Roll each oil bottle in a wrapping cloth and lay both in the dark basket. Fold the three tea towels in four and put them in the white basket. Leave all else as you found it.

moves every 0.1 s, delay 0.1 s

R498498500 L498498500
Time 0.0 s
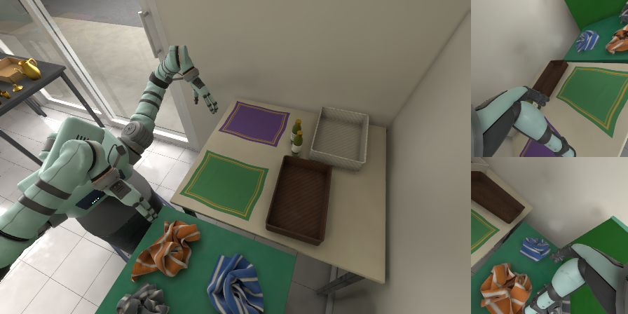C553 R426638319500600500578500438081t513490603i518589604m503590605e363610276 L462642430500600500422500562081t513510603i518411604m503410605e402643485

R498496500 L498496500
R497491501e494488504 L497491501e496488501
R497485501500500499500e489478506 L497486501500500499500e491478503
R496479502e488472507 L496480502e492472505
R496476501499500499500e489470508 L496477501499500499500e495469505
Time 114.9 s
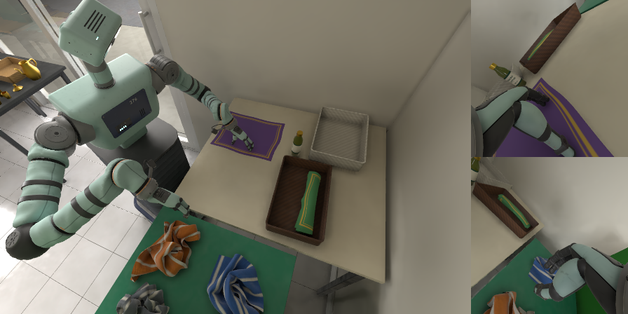C553 R448657324512599494590486459031t513517604i517561606m503561605e360634297 L496705426502600499412502547081t513510603i518411604m503410605e446681505

L489499476
L489499477
L490499479
L491499480t500500499m500500499
L491499482
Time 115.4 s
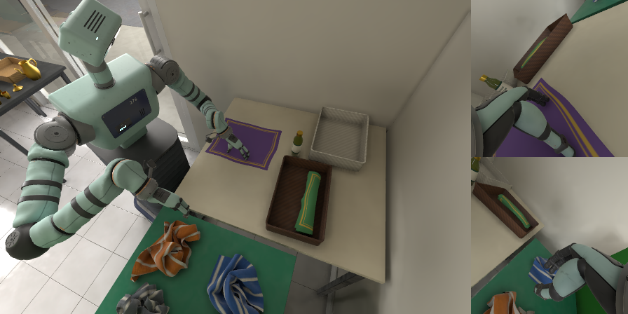C553 R448657324512599494590486459031t513517604i517561606m503561605e360634297 L490705414502600499412502547081t513510603i518411604m503410605e447687493

L493499485t500502499
L494499488t500501500e503503488
L495499491t500500501m500500501e504502490
L496499493e502502492
L497499494e501501493
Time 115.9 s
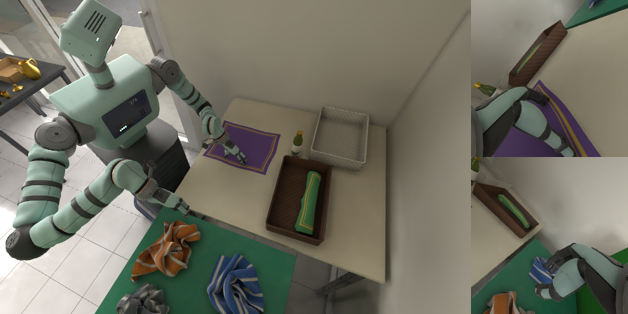C553 R448657324512599494590486459031t513517604i517561606m503561605e360634297 L487705406502600499412502547081t513511603i518411604m503410605e447690485

L497499495
hold
hold
Lt500499500
Lm501501500
L500497501t500495501i500503501m501504500
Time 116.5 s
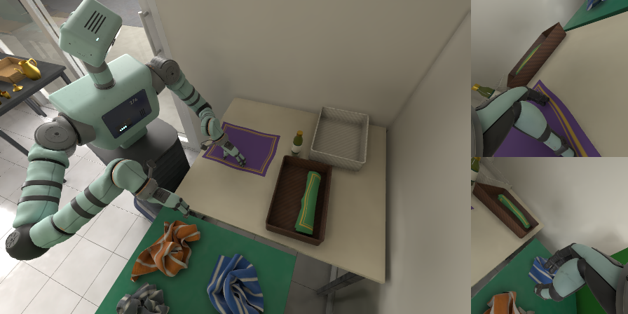C553 R448657324512599494590486459031t513517604i517561606m503561605e360634297 L486705405502600499412502547081t513511603i518411604m503410605e447690483

L500487502t500494502i500505501m500506500
L501477503499499501500
L504475507495496502500t500498501i500502501m500501500
L508477512490493503500t500490502i500507501m500503500
L513480518487491503500t500499500i500502500m500501500
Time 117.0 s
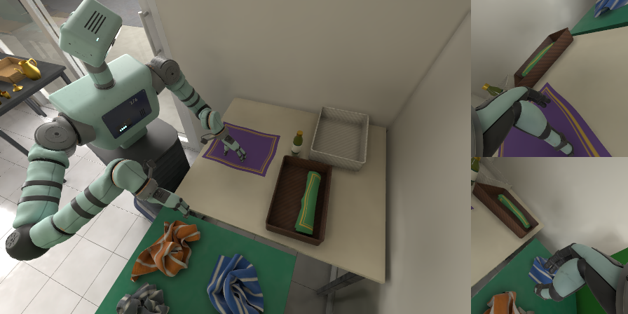C553 R448657324512599494590486459031t513517604i517561606m503561605e360634297 L488696407500600494410503543076t513504605i518415606m504415605e446691480

L519482523487491503500t500493501i500506501m500503500
L524482527488491504500t500505499i500497499m500501500e502494520
L528483530488491504500t500504499
L531485531487490503500m500499500
L532487531487490503500
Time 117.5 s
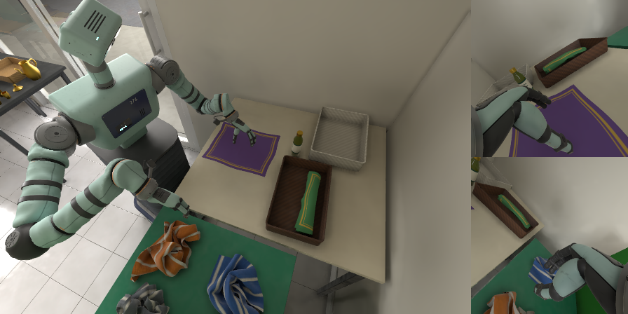C553 R448657324512599494590486459031t513517604i517561606m503561605e359634297 L500687419495595469404504526073t513503605i518418605m504418605e446689489

L533489529487491503500
L533491526488491503500
L532494521488491503500
L531496516487491503500
L530498512486491501500e501505488
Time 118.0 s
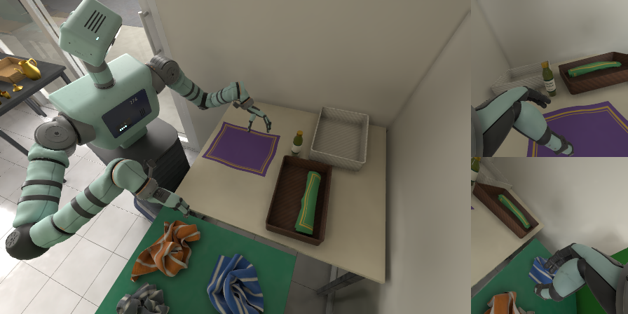C553 R448657324512599494590486459031t513517604i517561606m503561605e359634297 L519682432496584446400501509075t513504605i518417605m504417605e447686496

L530499507485492499500
L532501503484492499500
L536501501484492498500
L539501498485492498500
L540501495485492498500
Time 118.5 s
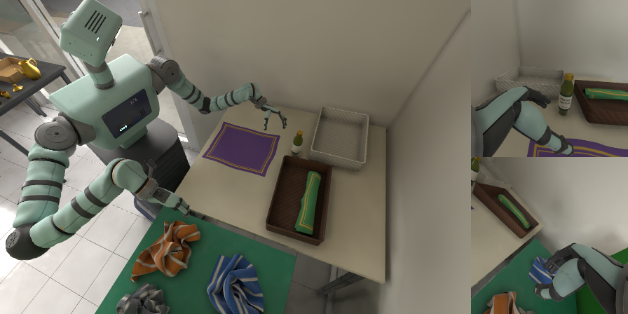C553 R448657324512599494590486459031t513517604i517561606m503561605e360634297 L538682434505565424400501494075t513504605i518417605m504417605e449688489

L541502492484492498500
L539502491485493499500
L524501493491495499500
Le504500488
hold
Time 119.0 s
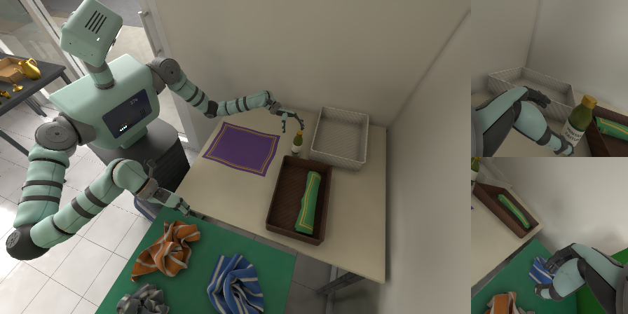C553 R448657324512599494590486459031t513517604i517561606m503561605e360634297 L557683431515545412401500483075t513504605i518417605m504417605e457686478

hold
hold
hold
L501503491t500496500i500504500m500505500
L503508482t500495501i500504501m500502500
L503509480t500499500i500502500
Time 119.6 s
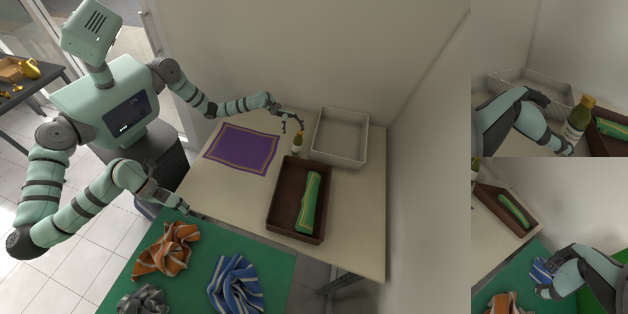C553 R448657324512599494590486459031t513517604i517561606m503561605e360634297 L557684429516545412402500483073t513503605i518418605m504418605e457686476

L502508481t500499500i500502500m500501500
L502506484t500491501i500506501m500504500
L502506485t500499500i500501500m500502500
L501505487t500496500i500503500m500502500
L501504489t500504499i500497499m500499500
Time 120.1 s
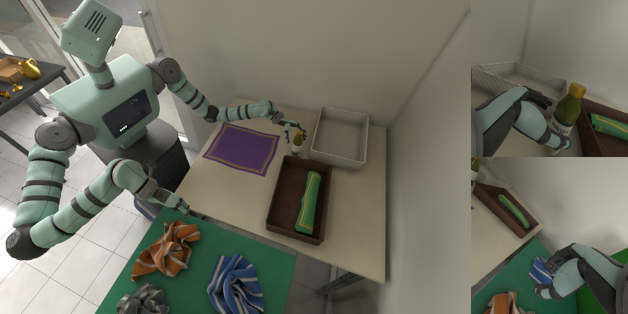C553 R448657324512599494590486459031t513517604i517561606m503561605e360634297 L559689419515545412402500483061t513497606i518424606m504422605e458686469

L501503491t500499500i500501500m500502500
L501503492t500503499i500497500m500499500
L500501495
Lm500499500
hold
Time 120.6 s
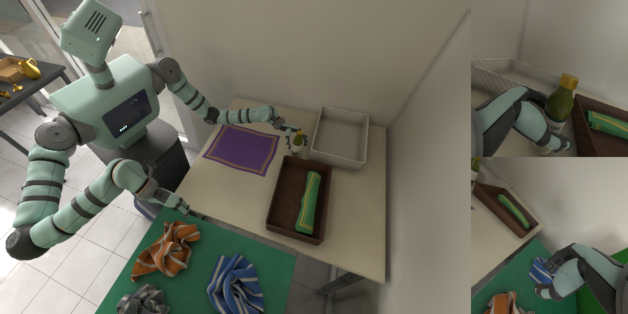C553 R448657324512599494590486459031t513517604i517561606m503561605e360634297 L560692414516545412402500483065t513499605i518422606m504422605e459686466

hold
Lt500495500i500503500m500505500
hold
Lt500494500m500505500
Lt500495500i500503500m500505500
Lt500495500m500505500
Lt500495500i500503500m500505500
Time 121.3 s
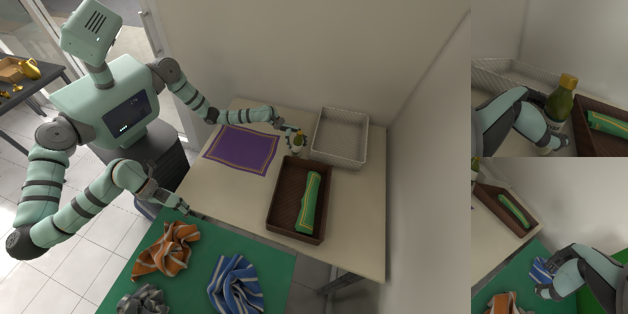C553 R448657324512599494590486459031t513517604i517561606m503561605e360634297 L560691414516545412402500483056t513494604i518424606m504427605e459686466

Lt500495500i500503500m500505500
Lt500496500i500503500m500505500
Lt500496500i500503500m500505500
Lt500496500i500504500m500505500
Lt500496500m500505500
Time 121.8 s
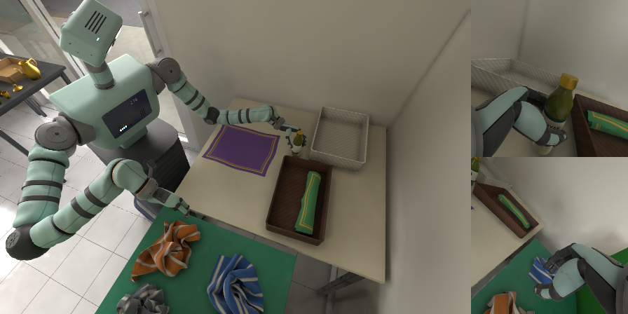C553 R448657324512599494590486459031t513517604i517561606m503561605e360634297 L560691414516545412402500482042t513487604i517429606m504435605e459686466

Lt499500500i500504500m499500500
Lt500501500i500505500m500499500
Li500505500
Li500506500
Li500506500
Li500507500
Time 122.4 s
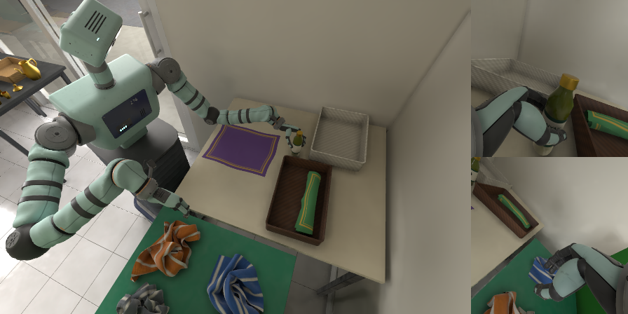C553 R448657324512599494590486459031t513517604i517561606m503561605e360634297 L560691414516545412402500482038t513487605i517438606m504436606e459686466

Lt500494499i500504499m500503499
Lt501483497i500510497m500506498
Lt502473493i500515495m500509497
Lt502472493i499517495m500508498
Li499518495m500509498
Lm500510498
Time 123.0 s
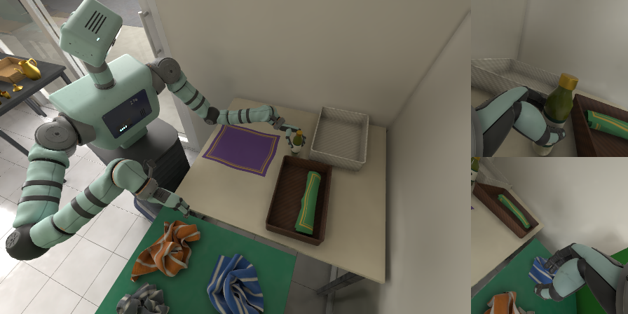C553 R448657324512599494590486459031t513517604i517561606m503561605e360634297 L560691414516545412402500483033t513485604i517440605m504438605e459686466

Lt503473492i500519494
hold
L499496501
L499491501
L498487501
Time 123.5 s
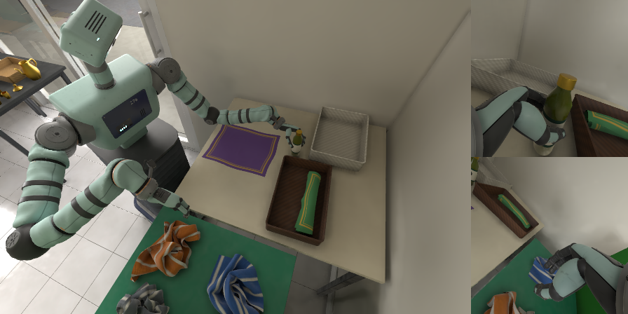C553 R448657324512599494590486459031t513517604i517561606m503561605e360634297 L560691414516545412402500483032t513484604i518441605m503438605e459686466

L498486502
L498485503
L497485503
L495485503504502500500
L492484505510506500500
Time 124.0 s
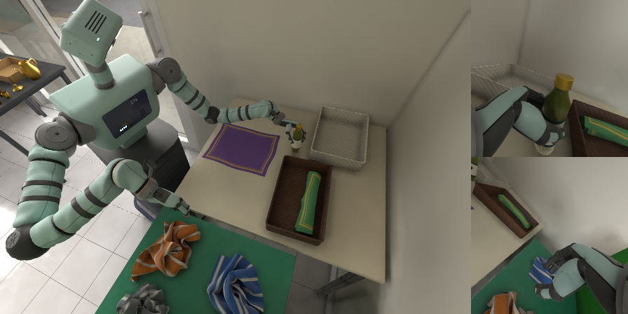C553 R448657324512599494590486459031t513517604i517561606m503561605e359634297 L559684415515546413401500483032t513484604i518441605m503438605e460686466

L487482508515508501500
L481481512516508501500e508494514
L477481514516509501500
L474482514516509501500
L473485513516509501500
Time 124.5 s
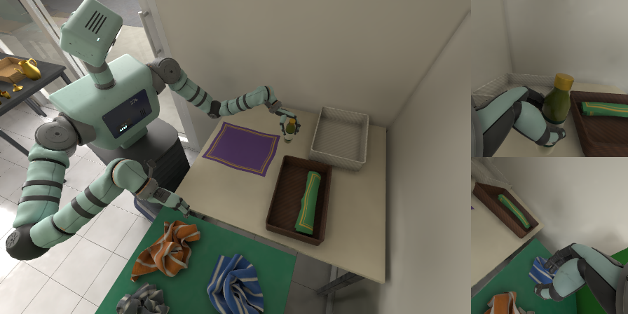C553 R448657324512599494590486459031t513517604i517561606m503561605e360634297 L550676421503569428400502497032t513484604i518441605m503438605e463683474

L474489512516509501500
L476492510516508500500
L478494508516507499500
L479497506516506498500e502496508
L479498504516506497500
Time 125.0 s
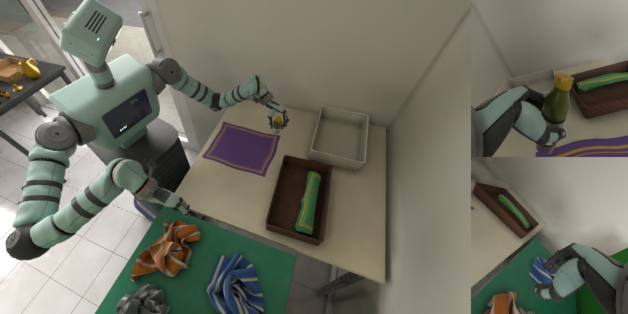C553 R448657324512599494590486459031t513517604i517561606m503561605e360634297 L537673427496588452401502512032t513484604i518441605m503438605e465679484

L479499503516506497500
L479501503516506497500
L479502502516506497500
L479503500516506497500
L479505499516506497500
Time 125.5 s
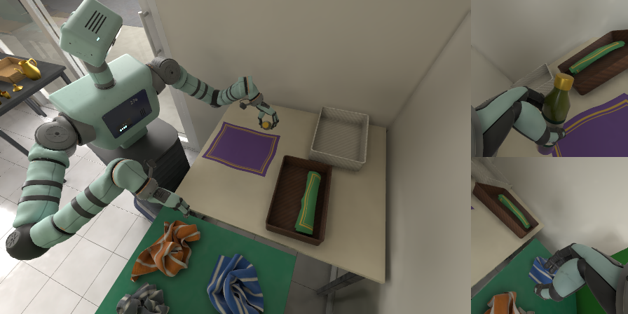C553 R448657324512599494590486459031t513517604i517561606m503561605e360634297 L526675430499598481403503523032t513484604i518441605m503438605e465678489

L480507499516506497500
L480509498516505497500
L480511497516505497500
L485509497512504498500
L493503499
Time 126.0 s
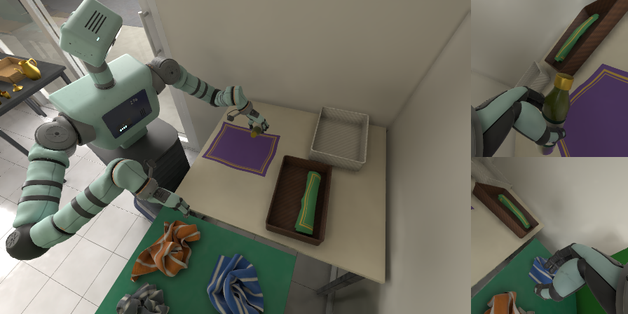C553 R448657324512599494590486459031t513517604i517561606m503561605e360634297 L515681430505599511406501533032t513484604i519441605m503438605e465677490

hold
L499498500500500501500
hold
hold
L499498499
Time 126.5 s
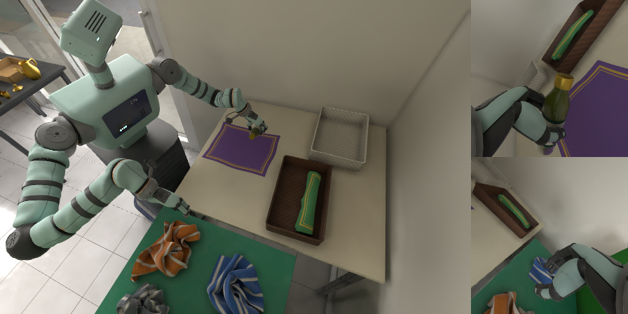C553 R448657324512599494590486459031t513517604i517561606m503561605e360634297 L515682430504599513406500534032t513484604i519441605m503438605e465678489

L500498496500501500500 B499501502
L501498493 B497501504
L502497490500501500500 B495502506
L502497486500502499500 B493503508
L503498483500502499500 B491503510
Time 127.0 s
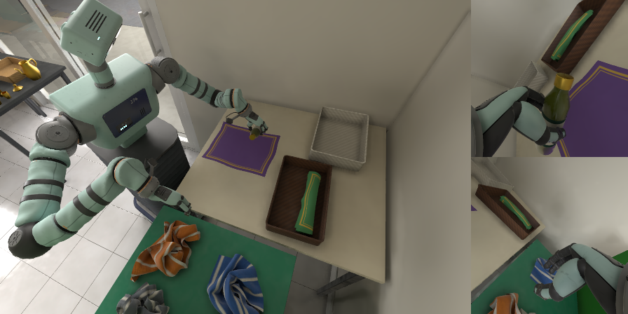C553 R448657327512599494591486460031t513517604i517561606m503561605e360634298 L515682429504599514406500534032t513484604i519441605m503438605e465677489

L504497480499502500500 B490503512
L504497477499503500500 B489504513
L506498475500504500500 B488504515
L506498473500504500500 B487504516
L506497471500503500500m501510496 B486505517
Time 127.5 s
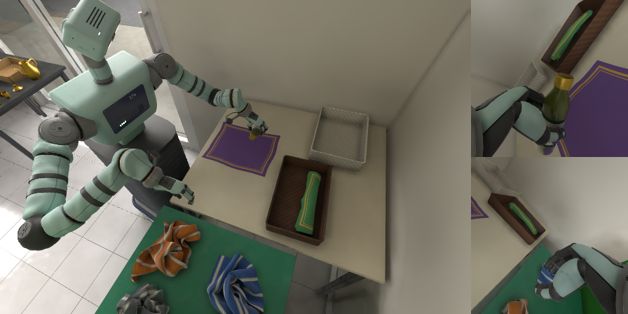C553 R450657336513599495593486465031t513517604i517561606m503561605e363634303 L515682429504599514406499535032t513484604i519441605m503438605e464676490

L506497469500503499500 B486505518
L506497468499504499500 B485505518
L507497469499504500500 B485505518
L507497468499504500500 B485506518
L507497468499504499500 B485505519
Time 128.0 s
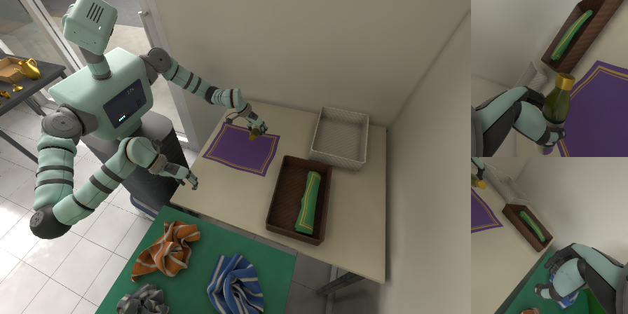C553 R451657349513599495595486471031t513517604i517561606m503561605e367634310 L515682429504599514406499534032t513484604i519441605m504438605e461673490

L506498470500504499500 B485505518
L505498471500503500500 B486505517
L505497472499503500500 B487505516
L506497474499503500500 B488504515
L505497477499503499500 B489504514
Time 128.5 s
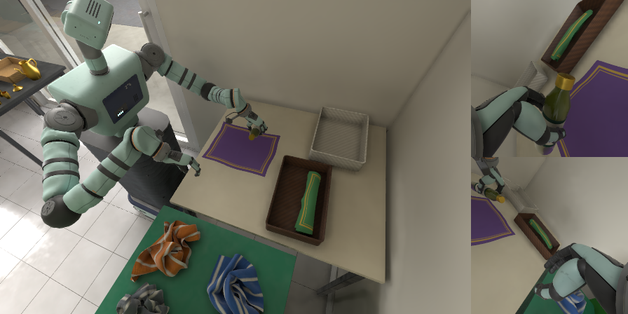C553 R452657362513599496596486477031t513517604i517561606m503561605e371634317 L515682429504599514406499534032t513484604i519441605m504439605e457668491

L504497480499503499500 B490504512
L503498483500502500500 B492503510
L502498486500502500500 B493502508
L502498489 B495502507
L501497493 B496501505
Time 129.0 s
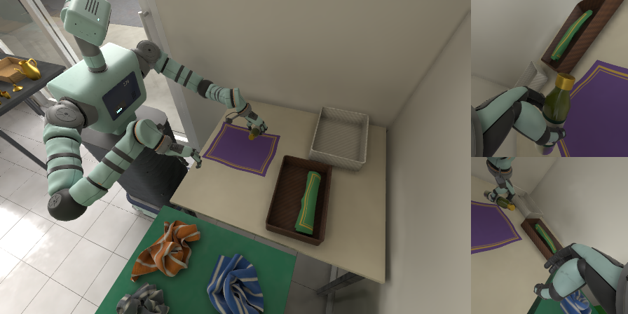C553 R452657369514599497597486481031t513517604i517561606m503561605e373634322 L515682429505599514406500534032t513484604i519441605m504439605e454664491

L500497497
hold
L499498500
hold
hold
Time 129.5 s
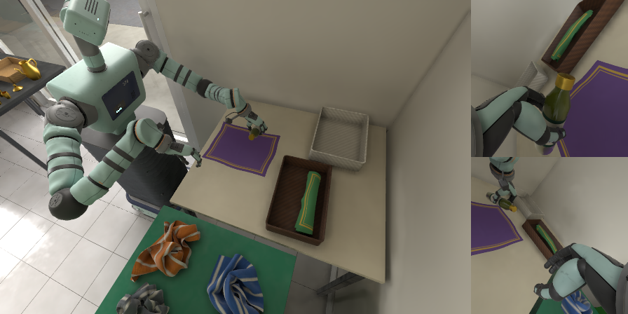C553 R452657370514599497597486482031t513517604i517561606m503561605e373634323 L515682429505599514406500534032t513484604i519441605m504439605e453663491

hold
L488503503503501499500
L477508505507501497500
L474510506508501496500
L474511506508501497500
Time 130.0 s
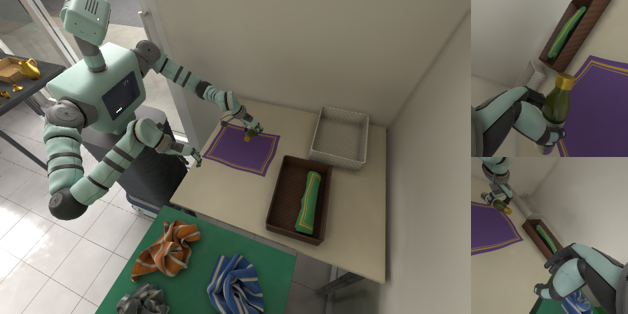C553 R452657370514599497597486482031t513517604i517561606m503561605e373634323 L509685431508598520406500535032t513484604i519441605m504439605e451666492

L474511507508501498500
L474511507508502497500
L474511506508502497500
L474511506508501497500
L474511506508501497500e488511502
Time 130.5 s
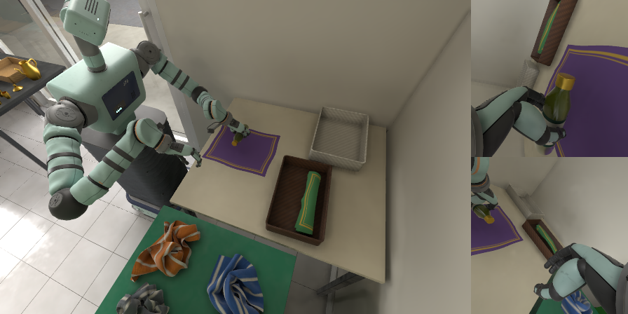C553 R452657370514599497597486482031t513517604i517561606m503561605e373634323 L495692435515593534408501538032t513484604i519441605m504439605e444675495

L476509505508501498500e490509501
L485505504505500499500
hold
hold
hold
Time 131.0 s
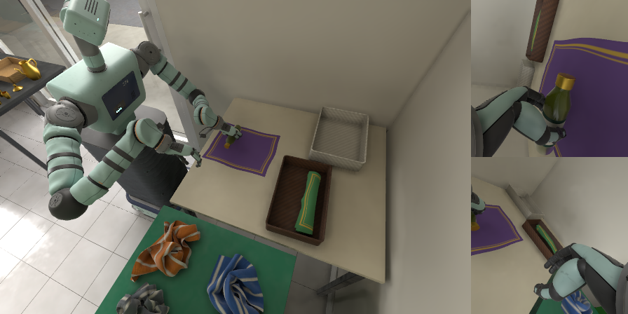C553 R452657370514599497597486482031t513517604i517561606m503561605e373634323 L487696437518589542408500539032t514484604i519441605m504439605e438679496

L500504500501500500500
L500510499
L500511499502499500500
L500508500
L500506501
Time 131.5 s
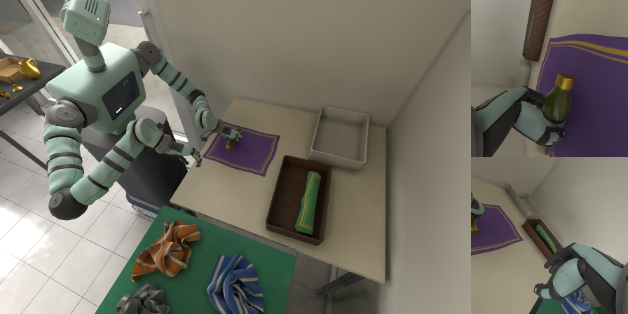C553 R452657370514599497597486482031t513517604i517561606m503561605e373634323 L488700436517588544407499538032t514484604i519441605m504439605e438679495

L499504501500500499500
L499503501
L499502501
L499501500
hold
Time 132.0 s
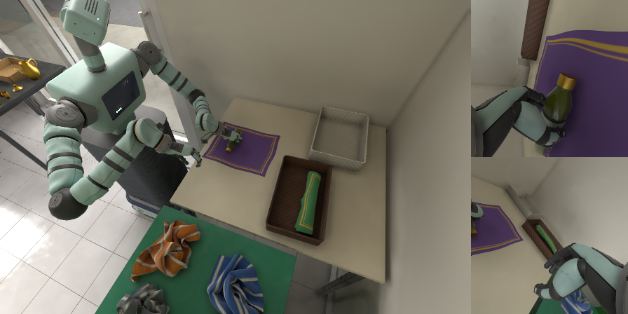C553 R452657370514599497597486482031t513517604i517561606m503561605e373634323 L488703436518588544407500538032t513484604i519441605m504439604e438680496

Lt504473492i498517495m500509498
hold
L499500501
hold
L499500501t502480495i500513497m500507498
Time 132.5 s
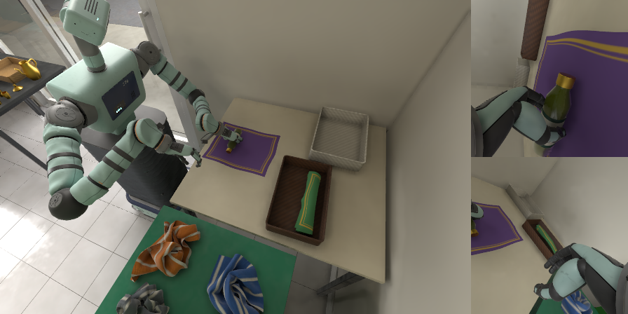C553 R452657370514599497597486482031t513517604i517561606m503561605e373634323 L488703436518588544407500538031t514484604i517441605m504439605e438679496

L499499501t500493499i500505499m500502499
L499498501t500501500i500499500m500499500
L499497501t500501500i500499500m500499500
Lt500501500i500498500m500498500
Lt500502500i500498500m500498500
Lt499505500i500494500m500494500
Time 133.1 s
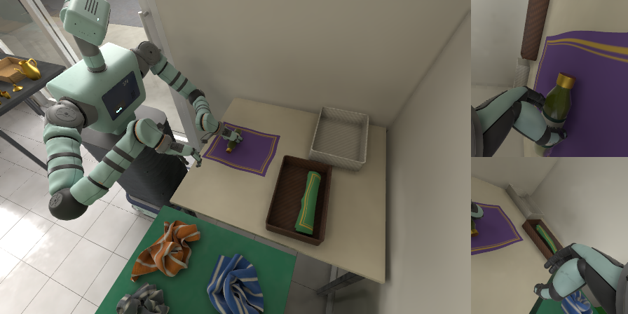C553 R452657370514599497597486482031t513517604i517561606m503561605e373634323 L488703436518588544407500538037t514487604i517438606m504436605e438680496

Lt499509500i500490500m500491501
Lt499506500m500493500
Li501495500
L500497501
L500492501
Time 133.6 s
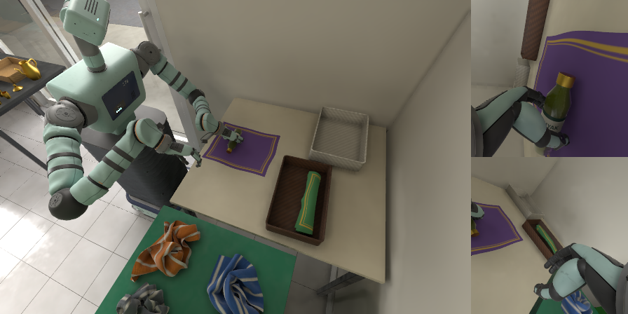C553 R452657370514599497597486482031t513517604i517561606m503561605e373634323 L488703436518588544407500538053t513494605i517428606m504428605e438680496

L499486501
L499479502
L500475502e503496494
L500478502e504496494
L500484503500500500500
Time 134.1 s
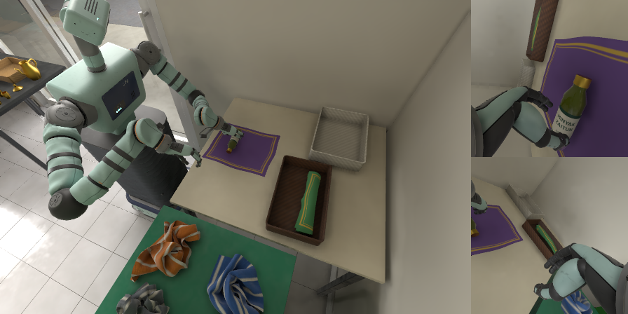C553 R452657370514599497597486482031t513517604i517561606m503561605e373634323 L488694437518588544407500538053t513494604i518428606m504428605e438679494

L499490504496501502500
L498495506492503503500
L497498511490503504500
L496498514490503504500
L494499516490504504500
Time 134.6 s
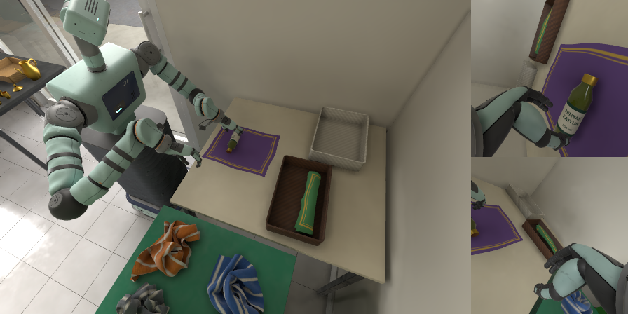C553 R452657370514599497597486482031t513517604i517561606m503561605e373634323 L487691440515593532409500541053t513494604i518428606m504428605e438680498

L493500518490504505500
L491500521490503505500e493502532
L490500524490503504500
L489501526490503504500
L487502527490503504500
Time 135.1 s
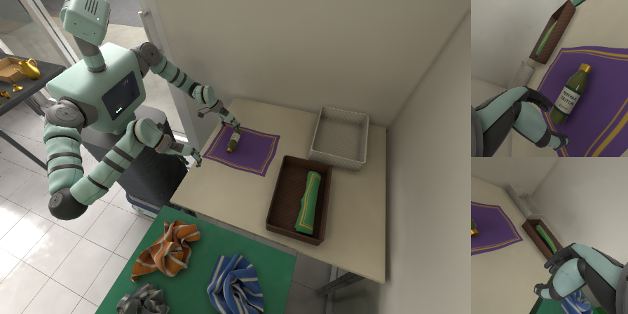C553 R452657370514599497597486482031t513517604i517561606m503561605e373634323 L483692450508599513412501548053t513494604i518428606m504428605e434682515

L487503529491503504500
L488503528491503504500
L492501517494502503500
hold
Lt500499500
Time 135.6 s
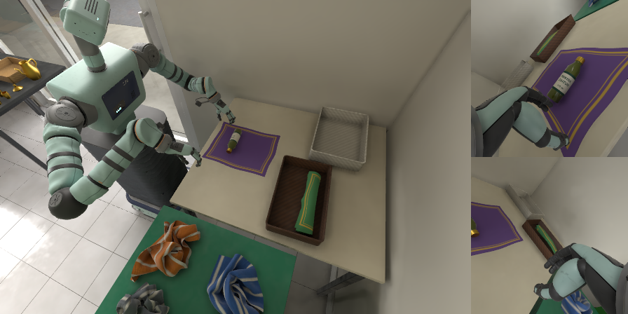C553 R452657371514599497597486482031t513517604i517561606m503561605e373634323 L477693462502600498414503552053t513494604i518428606m504428605e424681534

L500499500
R499501503t500498500i500502500m500502500 Lt500497500i500502500m499503500
R502511520500501501500 L498499501t500495500i500507500m499505500
R505522536500501502500 L498499501t500495500i500504500
R506527542501501502500 L499500501t500495500i500504500m500505500
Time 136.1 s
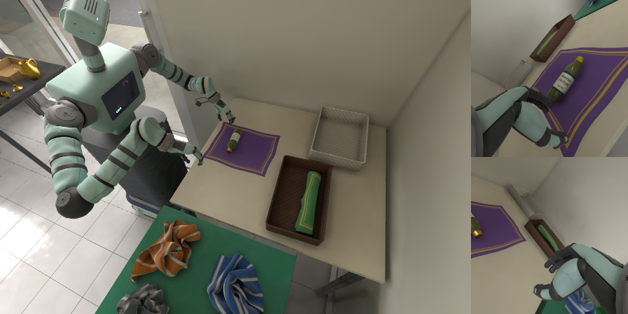C553 R453661376512599497597487481034t513516604i517563606m503562605e376635324 L477693462502600499414503552046t513490604i518432606m503431605e424681534

R506527541501502502500 L499501501t500496500i500504500m500505500
R505526539500502502500 L498501501t500496500
R504525537500502502500 L498501501t500495499i500504499m500501500
R503524535501501502500 L498501501t501484497i500511498m500505499
R503524533501501502500 L498502500t500498500i500503500m500501500
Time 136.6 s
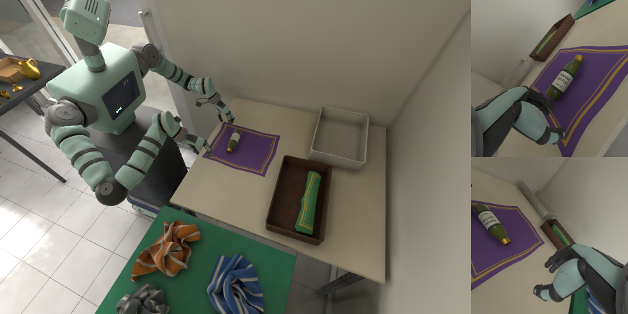C553 R456676398508600497597492478034t513516604i517563606m503563605e392647338 L477695462502600498414503552034t513484604i518438605m503436605e423682534

R503524530501502502500 L499502500t499503501i500498501
R503524528501502502500 L499502500
R502523526501501502500 L499503500
R501522524501501502500 L499504500
R501522523 L498505500
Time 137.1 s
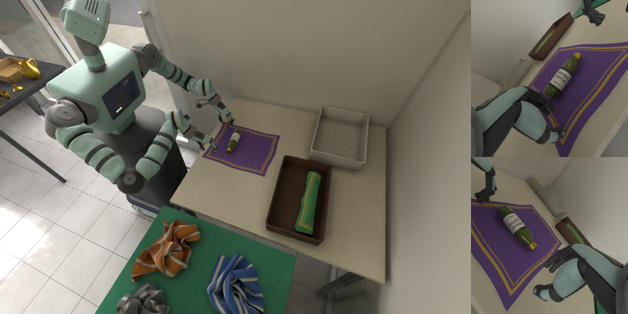C553 R458690414503600499597497475034t513516604i517563606m503563605e400656353 L477697463502600498414503552033t513484605i518438606m503437605e422682535

R500522522 L498507500
R500520518 L499509500
R499517513 L499508499
R499511507 L499506499
R499505502 L499504499
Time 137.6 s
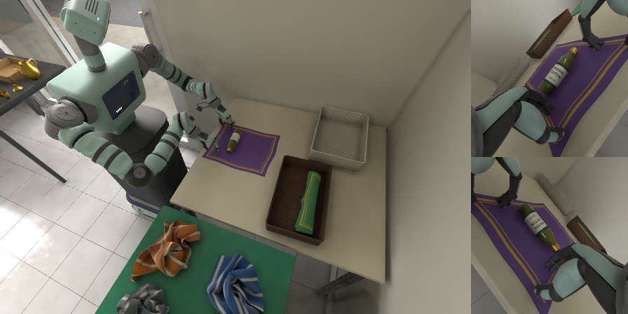C553 R459702423502600499597497475034t513516604i517563606m503563605e401662363 L477702463502600498414503552034t513484605i518438606m503437605e419683535

R499503499 L499503500
R499503499 L499503500
R499502499 L499502500
R499501500 L499501500
hold
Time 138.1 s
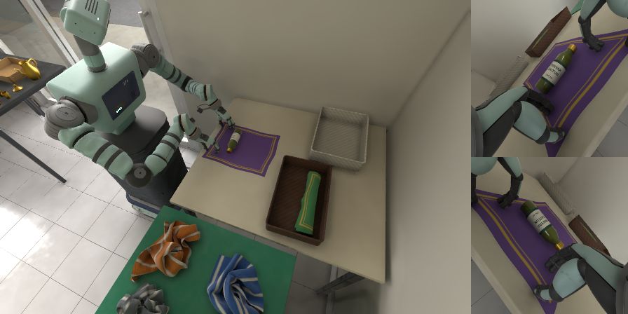C553 R459704424503600499597497475035t513516604i517563606m503563605e401663363 L477704463502600498414503552034t513484605i518438606m503437605e418683535

R498500500 L499501499
R499501499 Lt500501500
L499501500
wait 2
Rt500502501i500496500m500497500 Lt501498500i500504499m500502500
R500500499t500504501i500494500m500495500 L501500499t500496500i500507499m500504500
R501500499t500505500i500494500m500495500 Li500506500m500504500
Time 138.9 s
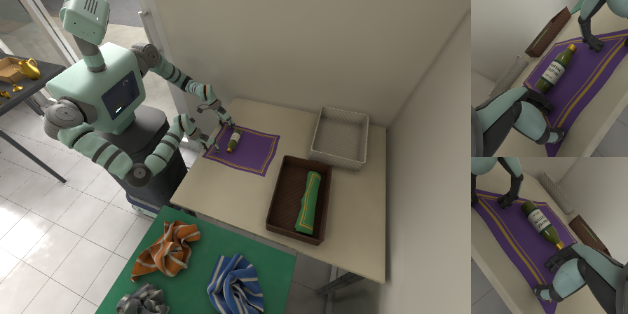C553 R459704424502600499597498475033t513516604i517562606m503562605e401663363 L476704463502600499414502552033t512483604i518439606m503438605e418683535

Rt500506500i500494500m500495500e502496499 L501501499t500496500i500504500m500504500
R501501499t500506500i500494500m500495500 L501500499t500496500i500504500m500504500
R501501499t500505500i500494500m500495500 L501500499t500496500i500505500m500504500
R501501499t500506500i500494500m500495500 L501501499t500496500i500505500m500504500
R502501499t500506500i500493500m500495500 L501500499t500496500i500505500m500504500
